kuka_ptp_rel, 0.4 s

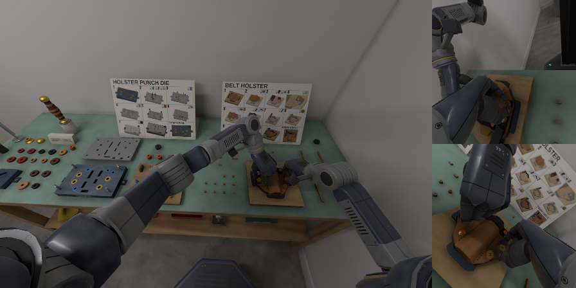R joints 84 45 -91 106 42 -63 5, 466 -274 47, 0 0 -100, 97 25 0, 4, tips 15 33 124, 16 61 125, 7 45 63, -10 43 56, -22 42 51. L joints -20 65 -49 32 80 -88 -93, 456 -156 51, 0 0 -100, 70 71 0, 4, tips 16 -34 124, 16 -61 125, 7 -45 63, -10 -42 56, -22 -41 51. Torso joints 600. Base. Head 3 48. Camera 112 2 639, 67 4 -74, 5 -100 0

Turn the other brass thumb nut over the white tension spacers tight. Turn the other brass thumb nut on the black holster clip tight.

R: PTP_REL {A1 -1.49, A2 4.83, A3 0.58, A4 -4.46, A5 14.19, A6 2.48, A7 -15.89}
R: GRIP(8.0)
R: SET_thumb({thumb_x -0.9, thumb_y -13.7, thumb_z 3.3})
R: SET_index({index_x -1.0, index_y 11.0, index_z 2.9})
R: SET_little({little_x -0.5, little_y -1.0, little_z 1.2})
L: PTP_REL {A1 5.05, A2 -4.86, A3 -0.63, A4 11.16, A5 -2.85, A6 6.17, A7 14.65}
L: GRIP(7.3)
L: SET_thumb({thumb_x -0.1, thumb_y 11.4, thumb_z 3.2})
L: SET_index({index_x -1.4, index_y -11.4, index_z 3.2})
SET_torso({t1 0.9})
